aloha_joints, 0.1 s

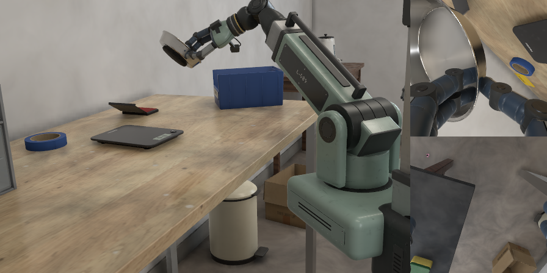R joints 25 118 4 0 -113 -90, 409 -337 931, 8 -4 -100, 42 91 0, 126, tips 0 -75 146, 12 74 147, -12 74 147. L joints 8 123 36 -42 -75 -13, 554 403 1107, 51 73 -46, -81 22 -54, 0, tips 0 8 145, 12 -5 146, -12 -7 146. Torso joints 466. Camera -823 786 1238, 92 -28 -26, -30 -95 -5
[0.145, 2.139, 0.036, -0.734, -1.305, -0.222, 0.00, 0.000, 0.008, 0.145, 0.012, -0.005, 0.146, -0.012, -0.007, 0.146, 0.437, 2.059, 0.004, 0.000, -1.971, -1.575, 1.00, 0.000, -0.075, 0.146, 0.012, 0.074, 0.147, -0.012, 0.074, 0.147, 0.466]

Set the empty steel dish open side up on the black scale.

[0.437, 2.186, 0.029, -0.300, -1.342, -0.304, 0.00, 0.000, -0.022, 0.125, 0.012, 0.017, 0.133, -0.012, 0.021, 0.128, 0.436, 2.059, 0.004, -0.001, -1.971, -1.575, 1.00, 0.000, -0.075, 0.146, 0.012, 0.074, 0.147, -0.012, 0.074, 0.147, 0.466]
